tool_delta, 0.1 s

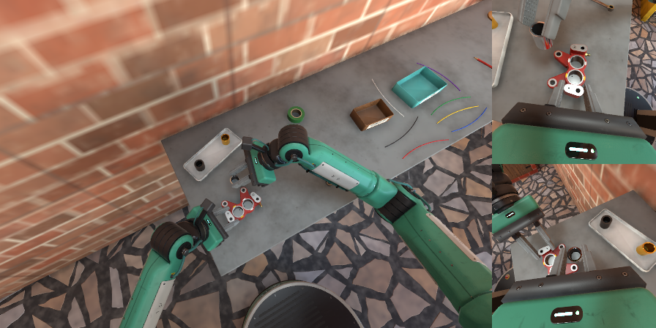R -34 652 243, -69 71 -16, -22 1 98, 29. L -51 714 147, 56 71 42, 60 0 -80, 38. Camera 754, 0 91 41, 100 0 0

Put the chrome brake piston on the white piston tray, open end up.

R512555515491500508471 L500500500500500500462
